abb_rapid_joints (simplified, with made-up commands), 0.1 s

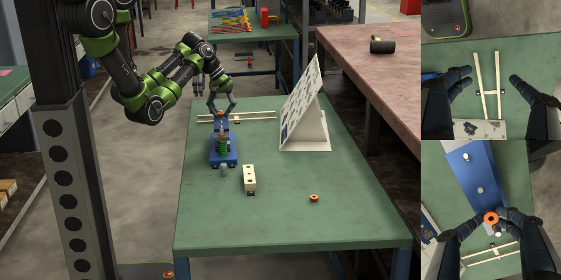R joints -55 21 92 -35 -97 -119, 425 175 140, -5 2 -100, -96 26 5, 18, tips 0 -19 145, 12 17 147, -12 15 147. L joints 35 -8 128 -27 -89 -142, 340 462 140, 0 0 -100, 18 98 0, 65, tips 0 42 145, 12 -40 146, -12 -40 146. Torso joints 714. Base. Camera 440 -1569 822, -3 91 -41, 100 1 -6
T_ROB_R: MoveAbsJ [-55.1,21.0,91.7,-34.7,-96.8,-119.0], v10, fine, tool0;
T_ROB_R: g_MoveTo 18.3;
T_ROB_R: Set_thumb [0.0,-19.5,145.3];
T_ROB_R: Set_index [11.5,16.6,146.5];
T_ROB_R: Set_middle [-11.5,15.3,146.6];
T_ROB_L: MoveAbsJ [34.9,-8.4,127.8,-26.9,-89.0,-141.9], v10, fine, tool0;
T_ROB_L: g_MoveTo 64.9;
T_ROB_L: Set_thumb [0.0,41.6,145.5];
T_ROB_L: Set_index [11.5,-40.3,146.3];
T_ROB_L: Set_middle [-11.5,-40.4,146.2];
Set_torso [714.0];
Set_base [0.0,0.0,0.0];

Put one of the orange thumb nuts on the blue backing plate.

T_ROB_R: MoveAbsJ [-55.1,21.0,91.6,-34.6,-96.8,-118.9], v20, fine, tool0;
T_ROB_R: g_MoveTo 25.3;
T_ROB_R: Set_thumb [0.0,-23.5,144.3];
T_ROB_R: Set_index [11.5,20.6,145.5];
T_ROB_R: Set_middle [-11.5,19.3,145.6];
T_ROB_L: MoveAbsJ [34.9,-8.4,127.9,-26.9,-89.0,-141.9], v10, fine, tool0;
T_ROB_L: g_MoveTo 65.3;
T_ROB_L: Set_thumb [0.0,42.0,145.5];
T_ROB_L: Set_index [11.5,-40.6,146.4];
T_ROB_L: Set_middle [-11.5,-40.7,146.3];
